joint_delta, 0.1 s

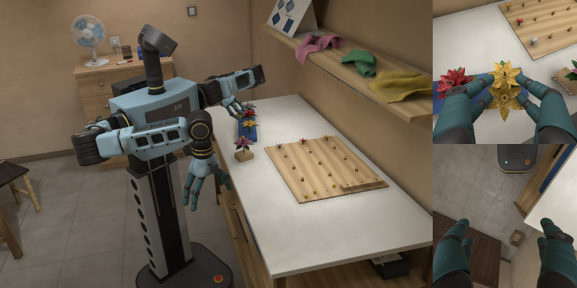R joints 111 33 -96 86 -73 97 143, 504 -139 327, 0 0 -100, 0 100 0, 112, tips 19 -66 131, 19 66 131, -19 66 131, -19 -66 131. L joints 106 88 92 101 -69 -108 -63, -122 576 145, 52 39 -76, 60 -80 -1, 33, tips 19 25 130, 19 -24 130, -19 -28 131, -19 28 131. Torso joints 728. Base. Camera 1199 -626 956, -69 53 -48, 64 76 -8

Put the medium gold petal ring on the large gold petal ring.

L501485501506503505507501i500500500m500503499r500497499 B500500500
